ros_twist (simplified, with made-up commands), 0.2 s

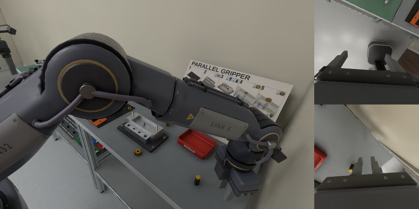R 403 -656 64, 0 0 -100, -85 -53 0, 24. L 434 296 230, 0 0 -100, 0 -100 0, 110. Base. Camera 93 -574 494, 78 33 -53, 41 -91 4

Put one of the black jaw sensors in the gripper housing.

right_twist: {linear: {x: 0.020, y: 0.069, z: -0.006}, angular: {x: -0.61, y: -0.36, z: -0.14}}
right_gripper: {position: 0.024}
left_twist: {linear: {x: 0.001, y: -0.003, z: 0.000}, angular: {x: 0.00, y: 0.00, z: 0.00}}
left_gripper: {position: 0.110}
cmd_vel: {linear: {x: 0.000, y: 0.000}, angular: {z: 0.00}}
